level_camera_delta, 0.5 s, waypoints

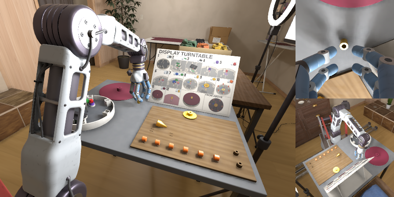R -16 366 686, 12 99 -10, 68 0 74, 25, tips 18 -21 147, 18 20 146, -18 21 147, -18 -21 147. Base. Camera 1168, 2 48 88, 100 -5 0

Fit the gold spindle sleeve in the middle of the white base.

R499516501501499500501t500499501i500500499m500500500r500500500 B500500500
